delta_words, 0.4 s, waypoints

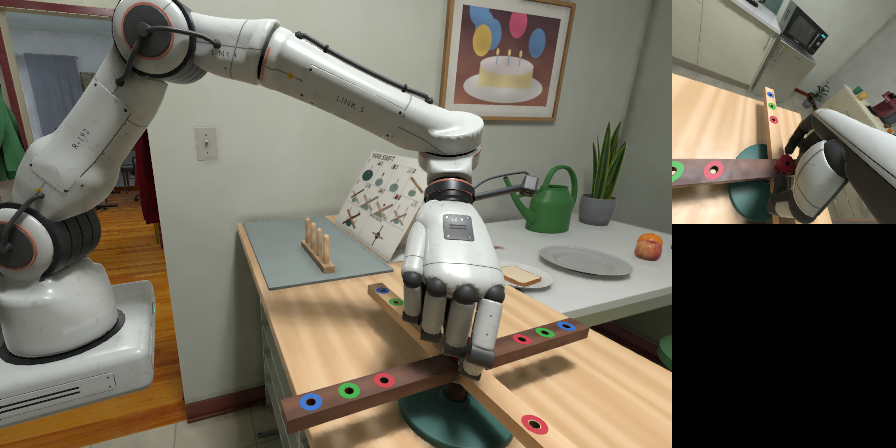R 159 284 379, -1 100 0, -16 0 -99, 24, tips 23 35 155, 24 98 156, 9 63 96, -14 59 85, -31 57 77. Base. Camera 367, 0 28 96, 100 -1 0

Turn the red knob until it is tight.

R up 1 ccw 42 tipright 1 open 1t500500500i500500500m500500508r500500507l500499507 B500500500
